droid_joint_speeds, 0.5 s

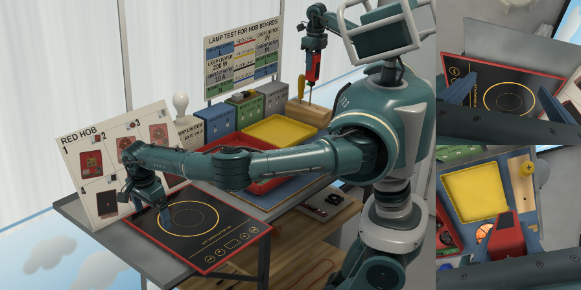R joints 94 84 -73 78 -95 111 13, 378 -588 287, -1 -1 -100, -34 -94 1, 42. L joints 92 45 -106 62 109 -79 -97, 558 339 122, -6 -17 -98, 94 -35 0, 110. Torso joints 457. Base. Camera -119 1390 986, 37 -81 -46, -91 -41 0

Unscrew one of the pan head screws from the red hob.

[0.15, -0.20, -0.22, 0.53, 0.24, -0.07, 0.77, 0.71, 0.01, 0.00, 0.00, 0.00, 0.00, -0.01, 0.00, 0.00, -0.004, 0.000, 0.000, 0.000]
